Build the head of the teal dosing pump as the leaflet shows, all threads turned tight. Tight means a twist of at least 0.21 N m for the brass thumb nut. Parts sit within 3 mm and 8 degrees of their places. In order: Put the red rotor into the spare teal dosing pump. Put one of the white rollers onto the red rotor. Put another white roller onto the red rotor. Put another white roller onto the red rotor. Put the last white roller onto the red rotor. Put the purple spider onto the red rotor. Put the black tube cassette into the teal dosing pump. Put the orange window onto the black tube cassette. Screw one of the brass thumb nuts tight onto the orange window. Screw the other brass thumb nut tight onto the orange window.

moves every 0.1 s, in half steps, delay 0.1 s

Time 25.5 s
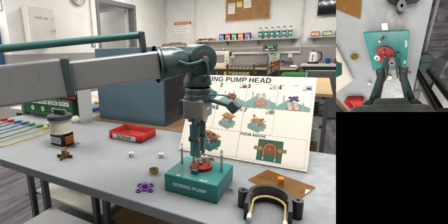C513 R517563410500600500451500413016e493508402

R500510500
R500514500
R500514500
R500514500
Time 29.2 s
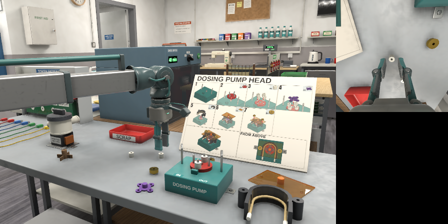C513 R492578462500600500451500413030e471522448

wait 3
R500508500
R500518500
R500530500
R500538500
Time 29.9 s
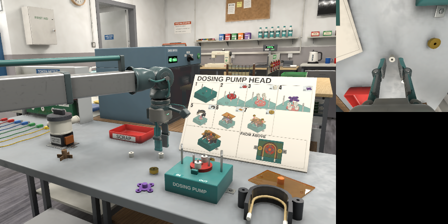C513 R492580463500600500451500413030e471523448

R500534500
R500524500500500500470
R500512500
R500506500
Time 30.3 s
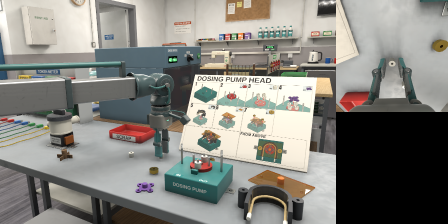C513 R492585463500600500451500413030e471527448

hold
hold
hold
R500500500
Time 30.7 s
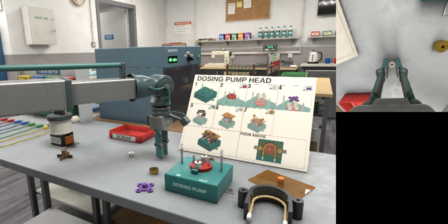C513 R492585463500600500451500413016e471527448

R502488498
R506470492
R520434470
R538402444
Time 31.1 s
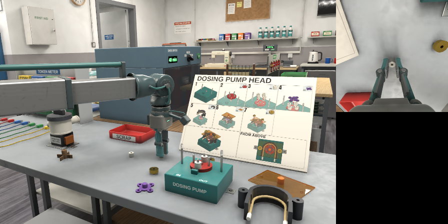C513 R492583462500600500451500413016e472524447

R558382414
R572378394
R582390378
R588408368
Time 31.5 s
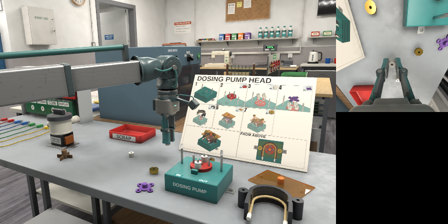C513 R501565449500600501451501413016e481508434

R594438360
R596470356
R592506362
R584534374
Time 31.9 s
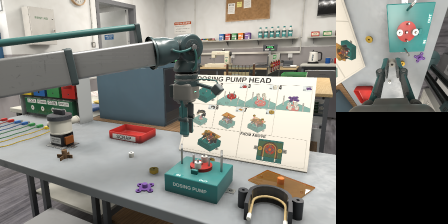C513 R513556430500600501451501413016e491502420

R562544406
R542542438
R520528470
R510516486
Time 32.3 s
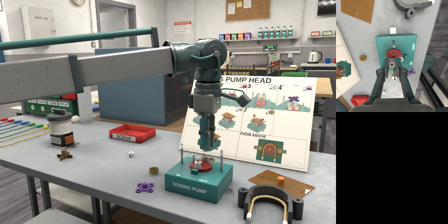C513 R524561413500600501451500413016e500506405

hold
hold
hold
hold
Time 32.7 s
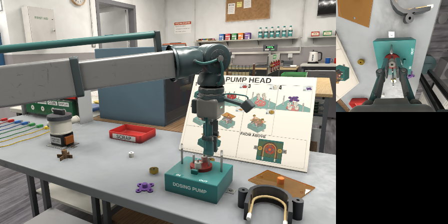C513 R525563412500600500451500413016e501508404

hold
R498502500
R498504500
R500508500
R500512500
R500514500
R500514500
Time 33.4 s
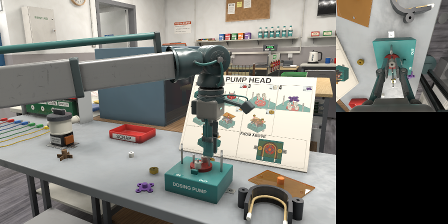C513 R525564412500600500451500413016e501509404

R500514500
R500514500
R500516500
R500516500
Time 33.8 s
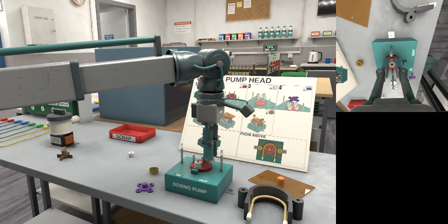C513 R525566412500600500451500413016e501511404

R500516500
R500516500
R500514500
R500514500
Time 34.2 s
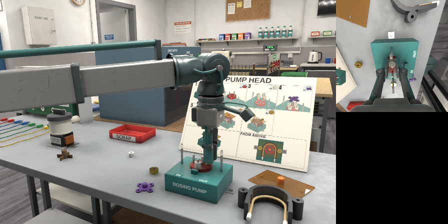C513 R525569411500600500451500413016e501514404

R500512500
hold
hold
R500504500498500500510
